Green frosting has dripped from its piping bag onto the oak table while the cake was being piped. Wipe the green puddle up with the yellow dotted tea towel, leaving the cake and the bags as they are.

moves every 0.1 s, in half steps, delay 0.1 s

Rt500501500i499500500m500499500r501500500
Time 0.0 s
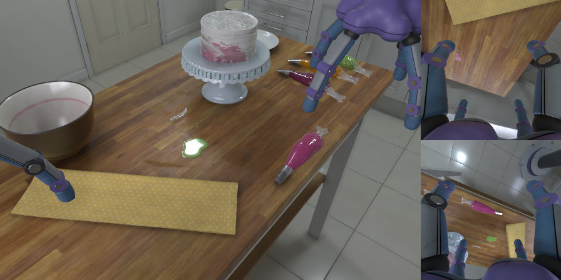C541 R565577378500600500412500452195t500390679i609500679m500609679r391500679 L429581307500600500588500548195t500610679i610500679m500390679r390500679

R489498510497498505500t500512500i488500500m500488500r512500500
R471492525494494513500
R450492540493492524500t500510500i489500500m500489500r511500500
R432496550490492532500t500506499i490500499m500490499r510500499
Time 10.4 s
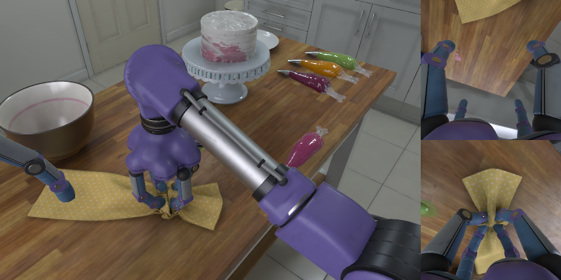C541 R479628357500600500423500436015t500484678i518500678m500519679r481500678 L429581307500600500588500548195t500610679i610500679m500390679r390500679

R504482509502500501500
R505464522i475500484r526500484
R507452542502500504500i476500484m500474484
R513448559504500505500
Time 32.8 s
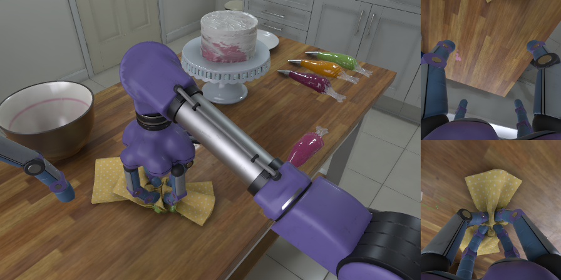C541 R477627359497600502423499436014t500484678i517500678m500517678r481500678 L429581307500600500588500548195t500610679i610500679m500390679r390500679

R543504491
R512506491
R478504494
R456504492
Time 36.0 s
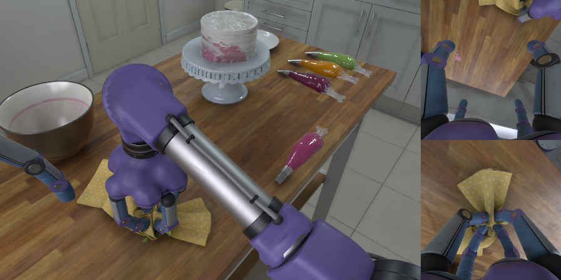C541 R473627344497600502423500436014t500484678i517500678m500517678r481500678 L429581307500600500588500548195t500610679i610500679m500390679r390500679

hold
hold
hold
hold
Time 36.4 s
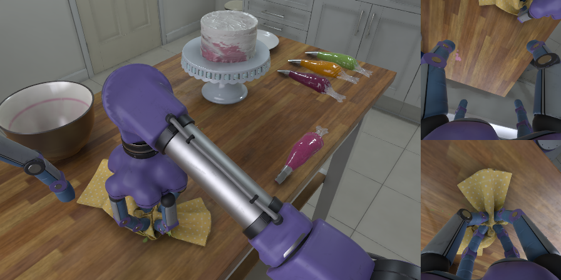C541 R473627344497600502423500436014t500484678i517500678m500517678r481500678 L429581307500600500588500548195t500610679i610500679m500390679r390500679

hold
hold
hold
hold
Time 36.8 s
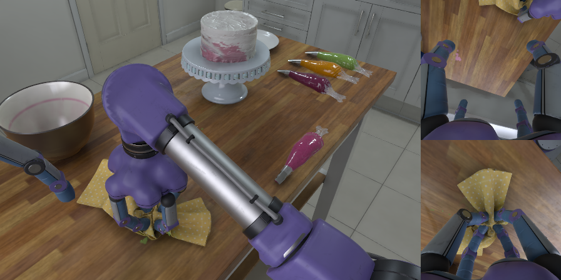C541 R473627344497600502423500436014t500484678i517500678m500517678r481500678 L429581307500600500588500548195t500610679i610500679m500390679r390500679

hold
hold
hold
hold
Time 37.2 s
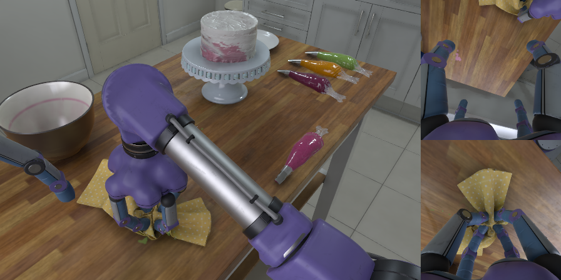C541 R473627344497600502423500436014t500484678i517500678m500517678r481500678 L429581307500600500588500548195t500610679i610500679m500390679r390500679

hold
hold
hold
hold
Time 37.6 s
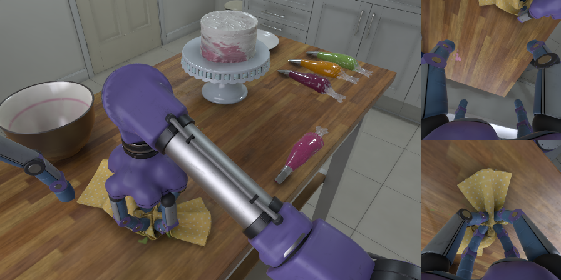C541 R473627344497600502423500436014t500484678i517500678m500517678r481500678 L429581307500600500588500548195t500610679i610500679m500390679r390500679

hold
hold
hold
hold
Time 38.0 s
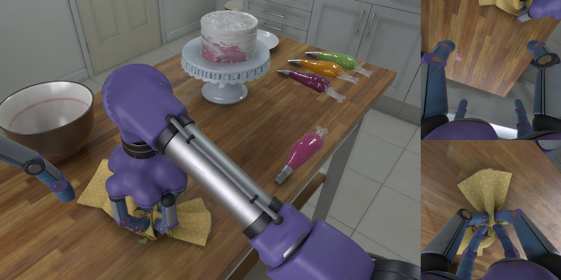C541 R473627344497600502423500436014t500484678i517500678m500517678r481500678 L429581307500600500588500548195t500610679i610500679m500390679r390500679

hold
hold
hold
hold
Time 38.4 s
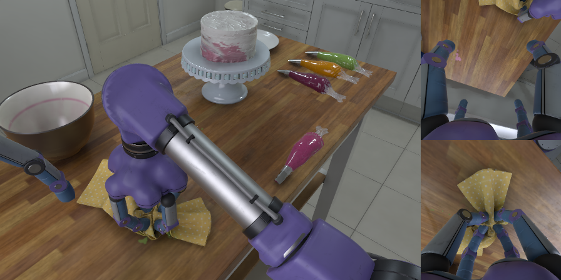C541 R473627344497600502423500436014t500484678i517500678m500517678r481500678 L429581307500600500588500548195t500610679i610500679m500390679r390500679

hold
hold
hold
hold
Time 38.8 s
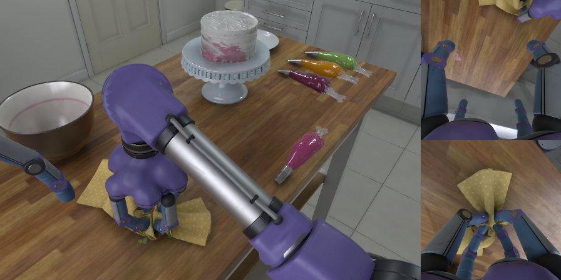C541 R473627344497600502423500436014t500484678i517500678m500517678r481500678 L429581307500600500588500548195t500610679i610500679m500390679r390500679

hold
hold
hold
hold
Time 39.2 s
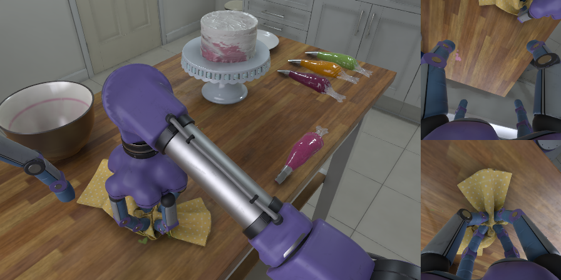C541 R473627344497600502423500436014t500484678i517500678m500517678r481500678 L429581307500600500588500548195t500610679i610500679m500390679r390500679

hold
hold
hold
hold
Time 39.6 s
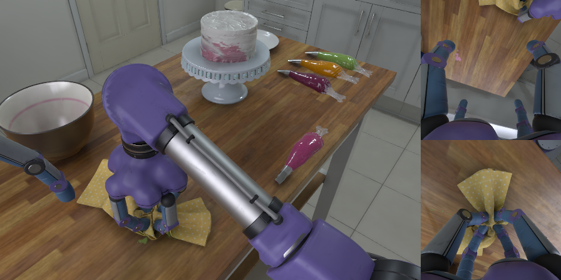C541 R473627344497600502423500436014t500484678i517500678m500517678r481500678 L429581307500600500588500548195t500610679i610500679m500390679r390500679

hold
hold
hold
hold
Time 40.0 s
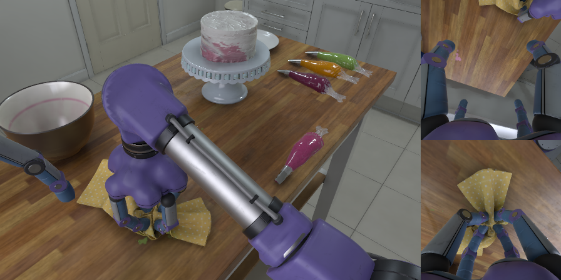C541 R473627344497600502423500436014t500484678i517500678m500517678r481500678 L429581307500600500588500548195t500610679i610500679m500390679r390500679

hold
hold
hold
R515504502
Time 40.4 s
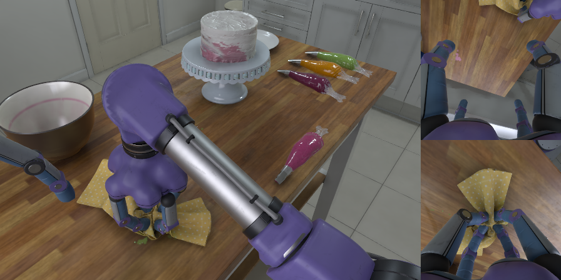C541 R473627344497600502423500436014t500484678i517500678m500517678r481500678 L429581307500600500588500548195t500610679i610500679m500390679r390500679

R529504506
R544504513
R545504518
R514504523
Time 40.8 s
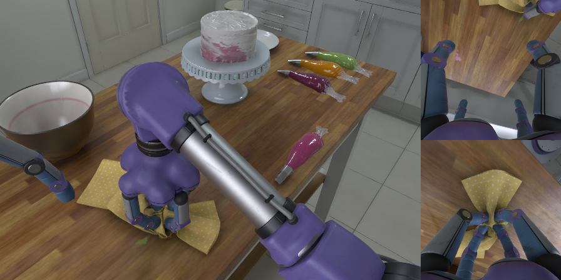C541 R480627346497600502423499436014t500484678i517500678m500517678r481500678 L429581307500600500588500548195t500610679i610500679m500390679r390500679

R477504523
R453504523
R454504521
R491504518
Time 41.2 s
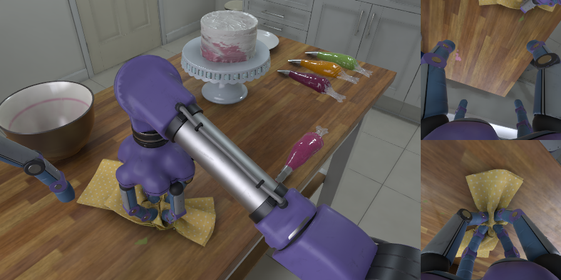C541 R474627351498600501423499436014t500484678i517500678m500517678r481500678 L429581307500600500588500548195t500610679i610500679m500390679r390500679

R534504514
R558504512
R554504514
R515504518
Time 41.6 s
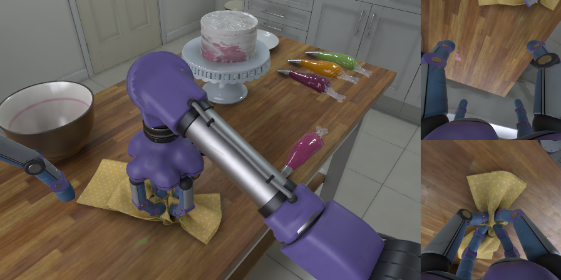C541 R482627353497600502423499436014t500484678i517500678m500517678r481500678 L429581307500600500588500548195t500610679i610500679m500390679r390500679

R473504521
R447504522
R450502521
R490502517
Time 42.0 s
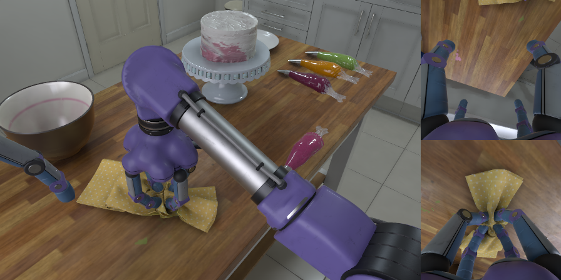C541 R475627358498600501423499436014t500484678i517500678m500517678r481500678 L429581307500600500588500548195t500610679i610500679m500390679r390500679

R533504515
R555504517
R552504518
R516504524
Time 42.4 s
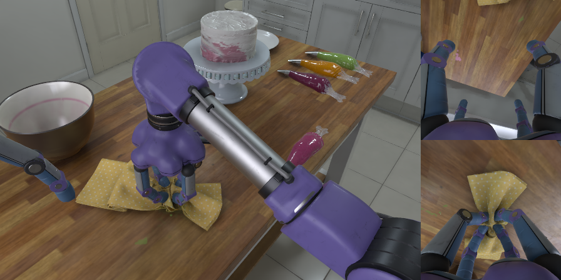C541 R482627361497600502423499436014t500484678i517500678m500517678r481500678 L429581307500600500588500548195t500610679i610500679m500390679r390500679

R480504530
R459502533
R461502533
R493504531
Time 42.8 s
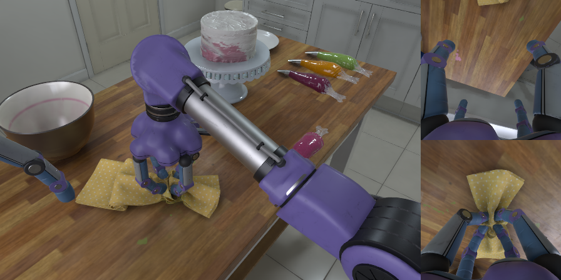C541 R477627367498600501423499436014t500484678i517500678m500517678r481500678 L429581307500600500588500548195t500610679i610500679m500390679r390500679

R526504530
R545504530
R542504528
R518504525
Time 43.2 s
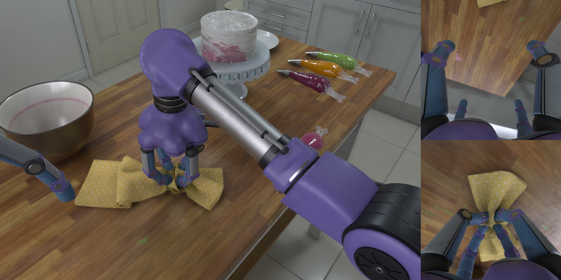C541 R483627373497600502423499436014t500484678i517500678m500517678r481500678 L429581307500600500588500548195t500610679i610500679m500390679r390500679

R493504519
R487502513r525500485
hold
hold
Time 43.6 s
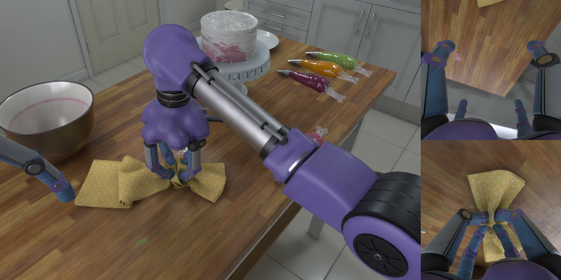C541 R482627376498600502423499436014t500484678i517500678m500517678r481500678 L429581307500600500588500548195t500610679i610500679m500390679r390500679

hold
Rm500475485
hold
hold
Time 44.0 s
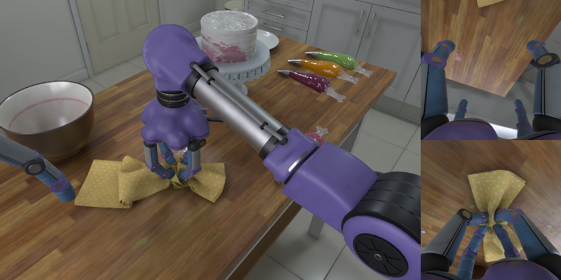C541 R482627376497600502423499436014t500484678i517500678m500517678r481500678 L429581307500600500588500548195t500610679i610500679m500390679r390500679

Rt500516490
Ri477500485
hold
hold
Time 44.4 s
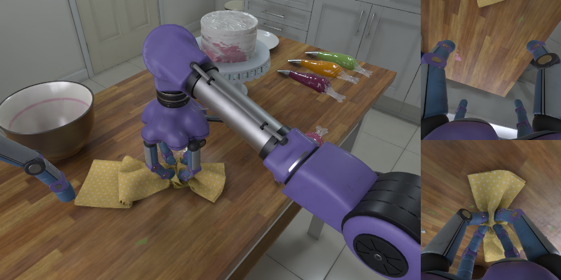C541 R482627376497600502423499436014t500484678i517500678m500517678r481500678 L429581307500600500588500548195t500610679i610500679m500390679r390500679

hold
Rt500517490
hold
hold
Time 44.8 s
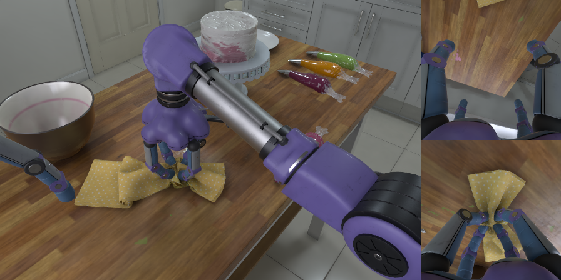C541 R482627376497600502423499436014t500484678i517500678m500517678r481500678 L429581307500600500588500548195t500610679i610500679m500390679r390500679

hold
hold
hold
Rt500516490
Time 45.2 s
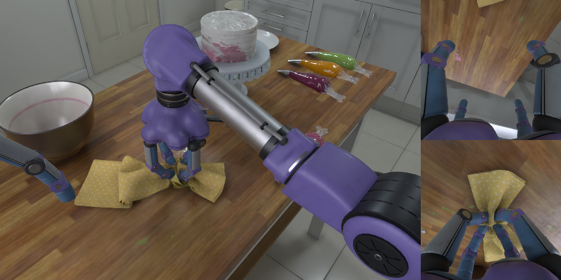C541 R482627376497600502423499436014t500484678i517500678m500517678r481500678 L429581307500600500588500548195t500610679i610500679m500390679r390500679

hold
hold
R515504521503500502500
R532504543505500503500
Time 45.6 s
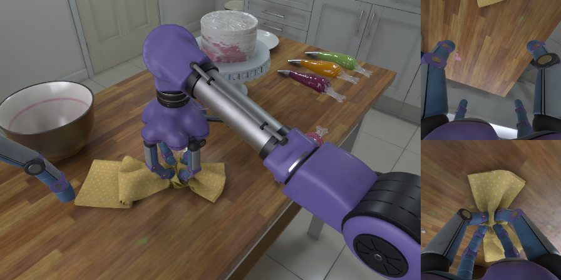C541 R482627377497600503423499436014t500484678i517500678m500517678r481500678 L429581307500600500588500548195t500610679i610500679m500390679r390500679

R544504555507500504500
R539504552507500504500t500517490m500475484
R509504547507500504500
R476504544507500504500
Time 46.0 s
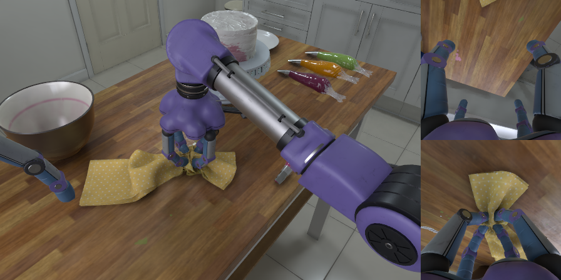C541 R489627388494600507423500436014t500484678i517500678m500517678r481500678 L429581307500600500588500548195t500610679i610500679m500390679r390500679

R460502543507500504500
R468502541509500505500
R502504539509500505500
R533504534509500505500
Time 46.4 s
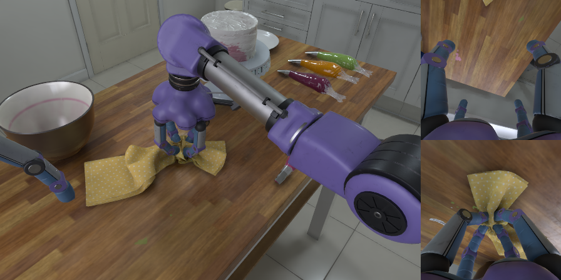C541 R483627396491599511423500436013t500484678i517500677m500517678r481500678 L429581307500600500588500548195t500610679i610500679m500390679r390500679

R543504538
R532502543
R507504542
R487504537502500501500t500516490
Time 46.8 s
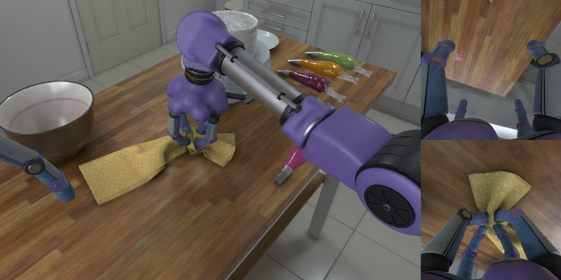C541 R489627404490599513423500436013t500484678i517500677m500517678r481500678 L429581307500600500588500548195t500610679i610500679m500390679r390500679

R472502527
R468502518
R475502494t500517490
R488504474r526500484
